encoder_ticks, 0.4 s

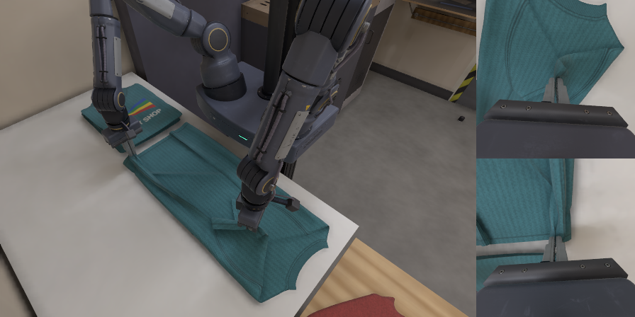R joints 14 46 11 107 -52 38 -51, 446 -220 51, 0 -1 -100, 100 0 0, 2. L joints 0 34 -18 120 -24 25 -62, 378 283 80, 0 0 -100, 94 35 0, 4. Torso joints 572. Base. Camera 668 495 756, -48 -45 -75, -69 73 0
2202,2573,2177,3262,1461,2476,1462,2,2047,2431,1848,3409,1770,2332,1346,4,572,0,0,2048

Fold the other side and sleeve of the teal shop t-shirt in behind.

2198,2571,2163,3288,1445,2452,1482,1,2030,2421,1805,3480,1760,2269,1398,0,572,0,0,2048
